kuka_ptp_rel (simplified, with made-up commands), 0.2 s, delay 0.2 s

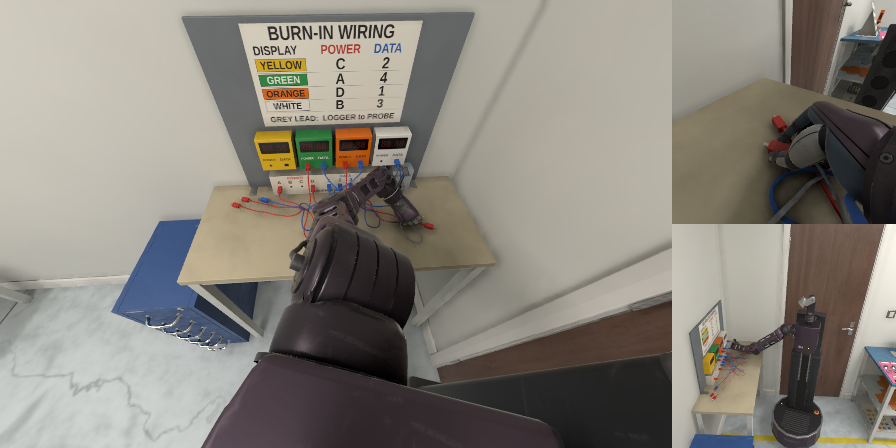R joints 24 46 128 49 -102 -77 151, -107 -617 12, -55 -33 -76, -51 86 0, 5, tips 13 25 105, 13 51 106, 6 36 62, -8 34 55, -18 32 50. Torso joints 695. Base. Head -78 52. Camera 65 -76 609, 13 -60 -79, -98 -21 0

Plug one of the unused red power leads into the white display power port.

PTP_REL {A1 0.01, A2 -0.01, A3 0.00, A4 0.05, A5 0.01, A6 0.02, A7 -0.03}
GRIP(0.0)
SET_thumb({thumb_x 0.5, thumb_y 1.1, thumb_z -0.2})
SET_index({index_x 0.4, index_y -1.1, index_z -0.3})
SET_middle({middle_x 0.0, middle_y 0.1, middle_z -1.3})
SET_little({little_x 0.5, little_y -0.2, little_z -1.0})
